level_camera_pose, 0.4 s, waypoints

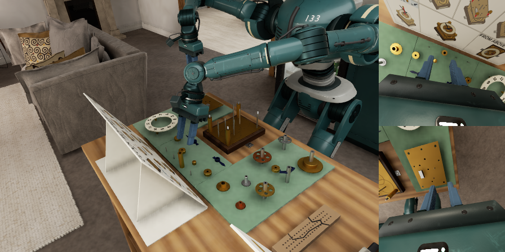R -30 452 1089, 1 100 0, -56 0 83, 28. L -64 511 689, -25 94 -24, -68 0 73, 38. Base. Camera 621, -6 56 83, 99 10 0
R492613522501600500444500583028 L484628422475594476432500573038 B500500500

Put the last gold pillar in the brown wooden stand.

L478633419474593475430500572038
